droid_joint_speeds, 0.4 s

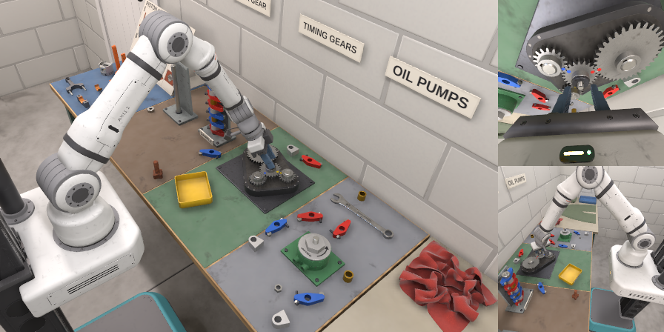R joints -7 44 105 -63 23 105, 662 -9 90, 36 -31 -88, 65 76 0, 38. Torso joints 558. Base. Camera 0 -792 1009, 43 59 -68, 81 -58 1

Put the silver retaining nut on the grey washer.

[0.18, -0.23, 0.18, 0.27, -0.07, -0.52, 0.72, 0.000, 0.000, 0.000, 0.000]
